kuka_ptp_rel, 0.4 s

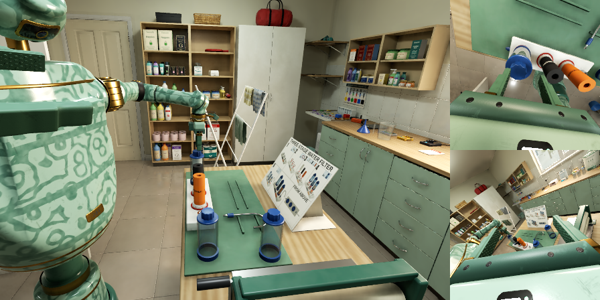R joints 16 61 26 130 -76 68 -18, 357 -246 588, 45 89 -7, 82 -44 -36, 110. L joints 100 109 -105 110 116 -102 -123, 242 570 256, -2 1 -100, 40 -92 -2, 58. Torso joints 465. Base. Camera 578 -452 608, -19 93 -33, 98 21 2

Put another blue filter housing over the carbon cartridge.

R: PTP_REL {A1 -0.20, A2 -0.11, A3 0.22, A4 0.08, A5 -0.03, A6 0.09, A7 -0.04}
L: PTP_REL {A1 -5.80, A2 -10.89, A3 2.54, A4 1.69, A5 -1.24, A6 4.55, A7 46.91}
